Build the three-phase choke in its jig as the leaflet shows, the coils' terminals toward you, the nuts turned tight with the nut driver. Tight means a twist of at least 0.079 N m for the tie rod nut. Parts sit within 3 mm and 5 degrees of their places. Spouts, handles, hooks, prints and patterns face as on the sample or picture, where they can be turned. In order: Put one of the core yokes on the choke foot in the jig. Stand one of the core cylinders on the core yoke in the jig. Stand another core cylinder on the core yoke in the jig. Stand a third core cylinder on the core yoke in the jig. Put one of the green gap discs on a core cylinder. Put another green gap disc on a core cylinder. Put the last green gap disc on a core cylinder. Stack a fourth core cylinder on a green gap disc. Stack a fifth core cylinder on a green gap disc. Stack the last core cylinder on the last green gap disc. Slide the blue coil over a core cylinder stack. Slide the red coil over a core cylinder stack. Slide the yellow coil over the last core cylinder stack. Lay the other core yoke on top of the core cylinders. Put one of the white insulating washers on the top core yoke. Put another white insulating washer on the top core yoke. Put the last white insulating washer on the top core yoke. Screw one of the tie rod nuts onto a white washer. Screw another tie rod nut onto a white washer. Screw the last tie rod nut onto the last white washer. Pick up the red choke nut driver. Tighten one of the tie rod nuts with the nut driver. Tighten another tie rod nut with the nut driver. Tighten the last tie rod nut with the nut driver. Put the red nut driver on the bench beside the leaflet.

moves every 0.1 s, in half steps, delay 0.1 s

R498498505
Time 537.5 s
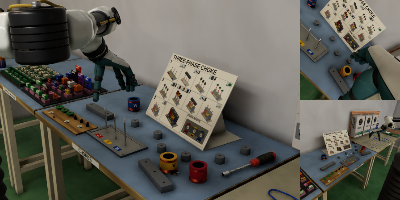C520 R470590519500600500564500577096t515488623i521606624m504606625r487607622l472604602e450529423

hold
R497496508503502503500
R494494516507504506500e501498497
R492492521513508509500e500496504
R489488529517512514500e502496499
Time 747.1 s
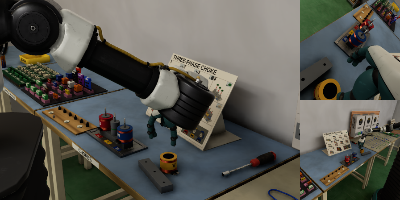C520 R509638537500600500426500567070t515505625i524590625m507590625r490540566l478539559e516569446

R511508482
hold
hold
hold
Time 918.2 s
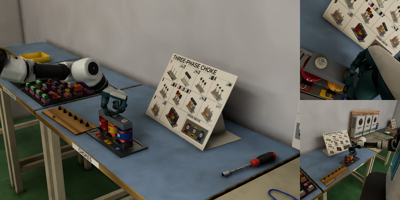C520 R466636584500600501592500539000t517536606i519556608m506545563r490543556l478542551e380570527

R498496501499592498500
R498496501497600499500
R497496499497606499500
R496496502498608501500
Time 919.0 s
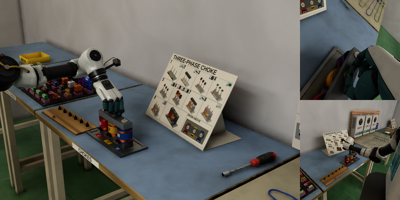C520 R466637584501600501558500419000t517535606i519555608m506545563r490543556l478542550e377588562

R496494502499568503500
R496494502499560503500
R496494502499542503500
hold
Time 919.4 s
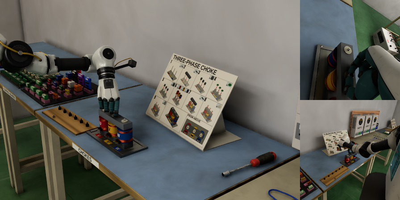C520 R466637584501600500513500401000t517535606i519555608m506545563r490543556l478542550e385577585

R496494500
hold
Rt502505498i501496498
Rt501502499i501498499
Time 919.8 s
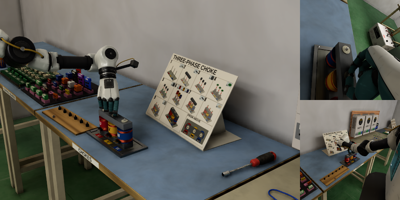C520 R466637584501600500511500401000t517535606i519555607m506545563r490543556l478542550e385576585

Rt500499500i500501500
Rt500497501i499503500
hold
Rt500498500
Rt500499499i500501500
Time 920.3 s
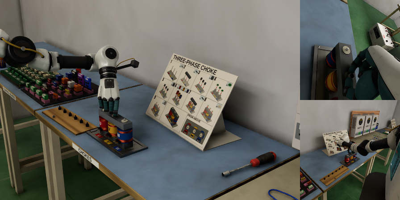C520 R466636584501600500511500401004t517532607i518558608m506545563r490543556l478542550e385576585

R496496500500482500500
R496496500500458500500t501501500i500502500m500499504r500498504l500498503
R494496496498444501500m500500506l500499503
R495494498500436500500m500500506r500498507l501498505
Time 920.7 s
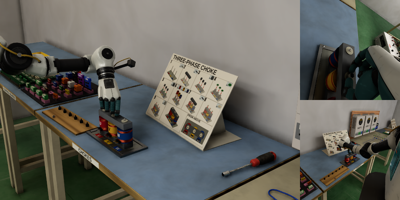C520 R466637584500600500530500405004t517532606i518560608m506544565r490542558l478541552e383580580

R499496498500420500500m500500506l501499503
R499496498500404500500m500499504r500500504
R499496498500394500500m500499504r500500502l500500502
R500496500500392500500t500501500m500500502r500500502
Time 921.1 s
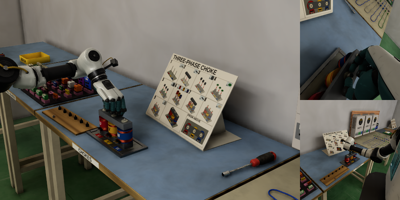C520 R466636584500600499580499439004t518533607i518560608m506544572r490541564l478540556e377588560

R501496502503396501500m500500501l500500502
R499496503503398501500l500500502
R499496503503402501500
R499496503502410499500l501500501
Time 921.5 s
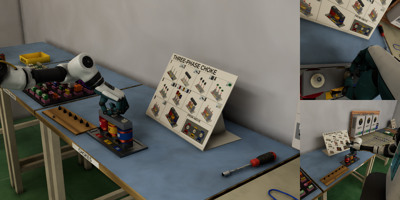C520 R466636584500600499598500518004t518534607i518561608m506544574r490541565l478540559e378576531

R501496502502422499500
R503496501500434500500
R502496499501442502500
R500496500500444500500
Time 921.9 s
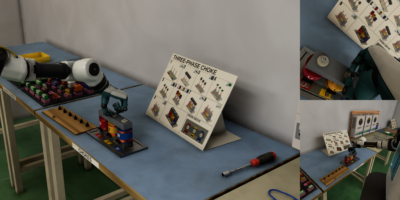C520 R466637585500600500577500564003t518534607i518561608m506544574r490541565l479540559e382566527

R498496501500444500500
R498496501500444500500
R496496502500442500500
R495496502500446500500
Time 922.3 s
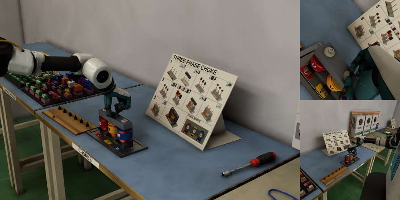C520 R467636584500600499550500587004t518534606i518561608m506544574r490541565l479540559e385565530

R495496504500454500500
R496494502500460500500
R496494502500462500500
R496496502500462500500
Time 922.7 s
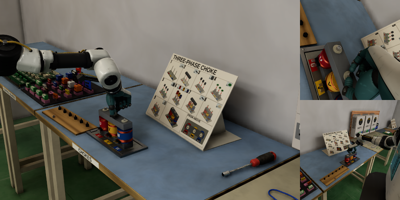C520 R467636585500600500520500598004t518533607i518561608m506544574r490541565l479540559e389567540

R496496502500464500500
R493496503500474500500
R490496502498486501500
Rm500500501
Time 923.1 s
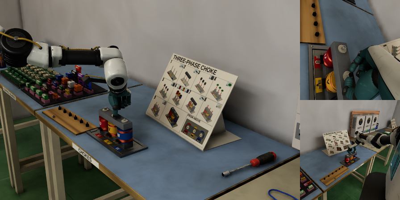C520 R467637585500600501498499600003t517533606i518561608m506543574r490541565l479540559e394565555

hold
Rt500499500i500499500r500500501
Rt500500499
Rt500503499i500497499m500500499r500500499
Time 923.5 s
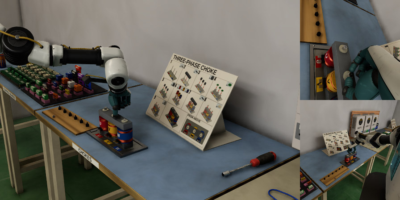C520 R467637585500600500497500600004t517533606i518561608m506543574r490540566l479540559e395564558

Rt501505498i501495498m500500497r500500497l500500497
Rt501503499i501497498
R495494498499510498500m500500497r500500497
R495494498499524498500i500497498m500500497r500500497l500500498
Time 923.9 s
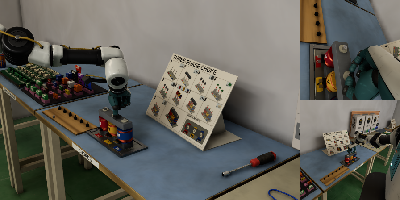C520 R467637585500600500498500600002t518534606i519560608m506543572r490540563l479540557e395564558

R492494497502532499500t500503499m500500497l500501498
R493494499502536499500i500496499m500500497r500500497l501501498
R495494498500536500500t501504498i501495498m500500497r500500497l501501498
R494494501500536500500t501505498i501494497m500500497l500501498
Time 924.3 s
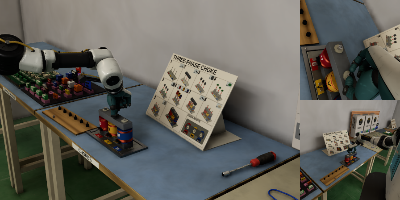C520 R467637585500600500524500597002t517535606i518560608m506544567r490540559l479541554e389567540

R496496500500542500500m500500497r500501498l500500498
R495496498499552498500r500501498l500501498
R495496498499556498500t501505498i501493497m500501498
R496496500502558499500r499501499l500501499
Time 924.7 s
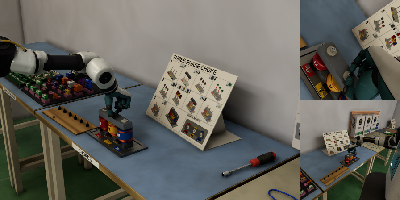C520 R467637584500600499551501586002t517535606i518561608m506544564r490541557l479542552e386565532

R496496500502558499500m500501499r499501499
R496496500499558498500m500501499r499501499
R496496500499558498500r500501499
R496496500499564498500
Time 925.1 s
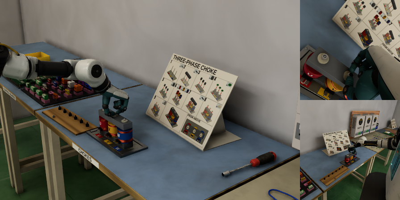C520 R467636584500600500584500555002t517535606i518560608m506545563r490542556l478542551e381567526

R496496500500574500500
R496496502500586500500r500501500
R496496502499596498500
R496496502499604498500
